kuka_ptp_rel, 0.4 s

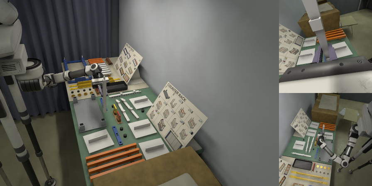R joints -84 61 82 121 54 71 58, 618 -41 243, 0 -93 -36, -100 -1 1, 19. Torso joints 679. Base. Camera 394 -1014 908, 36 75 -55, 92 -40 6

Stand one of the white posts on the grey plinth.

PTP_REL {A1 -4.05, A2 -4.89, A3 4.53, A4 2.31, A5 1.01, A6 -1.07, A7 2.42}
GRIP(0.0)
